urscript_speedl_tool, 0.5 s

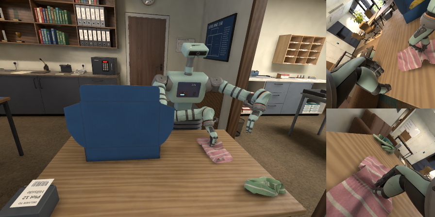R 331 534 831, 1 100 -3, 18 -3 -98, 0, tips 12 29 105, 18 40 105, 2 40 106. L 505 393 783, 0 100 0, 61 0 79, 34, tips 13 -16 105, 18 -63 105, 4 -63 105. Base. Camera 566, 2 35 94, 100 -5 0

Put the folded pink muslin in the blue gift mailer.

speedl(in_tool([-0.003, 0.001, -0.074, 0.02, -0.01, 0.00]), a=5) # right
rq_move(255) # right
set_thumb([0.000, 0.000, 0.000]) # right
set_index([0.000, 0.000, 0.000]) # right
set_middle([0.000, 0.000, 0.000]) # right
speedl(in_tool([0.000, 0.000, 0.000, 0.00, 0.00, 0.00]), a=5) # left
rq_move(147) # left
set_thumb([0.000, 0.000, 0.000]) # left
set_index([0.000, 0.000, 0.000]) # left
set_middle([0.000, 0.000, 0.000]) # left
set_base([0.000, 0.000, 0.000])
